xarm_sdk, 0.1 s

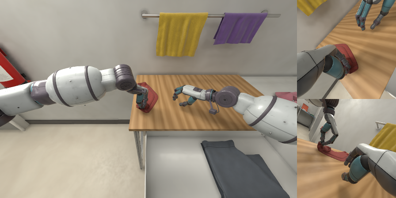R 722 -188 220, 32 35 -88, 59 66 47, 30, tips 21 33 153, 30 83 155, 6 84 154. L 689 45 207, -13 6 -99, -89 44 15, 0, tips 23 -59 149, 32 -68 154, 7 -66 153. Base. Head 0 42. Camera 237 0 673, 74 0 -67, 0 -100 0
right.set_servo_cartesian([721.6, -188.1, 219.9, 151.9, 0.2, 138.1])
right.set_gripper_position(216)
right.move_thumb(21.3, 32.6, 153.3)
right.move_index(29.6, 83.0, 154.8)
right.move_middle(5.6, 83.7, 154.2)
left.set_servo_cartesian([688.6, 45.2, 206.6, 171.6, -0.3, -116.1])
left.set_gripper_position(0)
left.move_thumb(22.9, -58.7, 148.8)
left.move_index(32.5, -68.2, 154.0)
left.move_middle(6.5, -65.5, 152.8)
base.move(0.0, 0.0, 0.0)
head.move(0.0, 42.1)

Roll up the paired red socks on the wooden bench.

right.set_servo_cartesian([721.4, -187.9, 220.1, 151.9, 0.2, 138.1])
right.set_gripper_position(219)
right.move_thumb(21.6, 32.7, 152.6)
right.move_index(29.6, 83.8, 154.9)
left.set_servo_cartesian([688.9, 45.6, 206.8, 171.3, -0.2, -116.0])
left.move_thumb(24.8, -77.2, 139.9)
left.move_index(29.4, -49.5, 145.7)
left.move_middle(6.9, -58.7, 149.1)
